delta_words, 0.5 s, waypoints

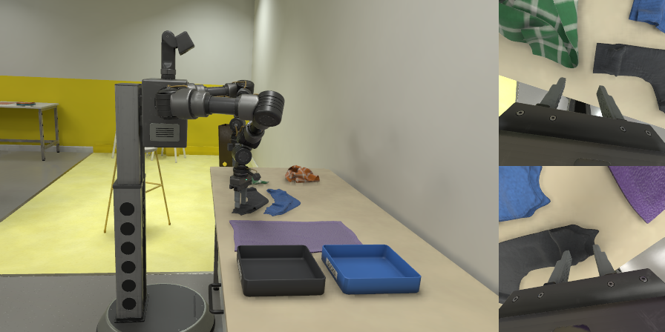R -13 525 1620, 2 100 3, -47 4 -88, 42. L -46 447 1986, 0 100 0, 27 0 -96, 60. Base. Camera 1385, 1 22 98, 100 -5 0

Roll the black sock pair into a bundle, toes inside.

R right 7 down 20 away 2 tipaway 1 tipright 1 L right 0 B500500500
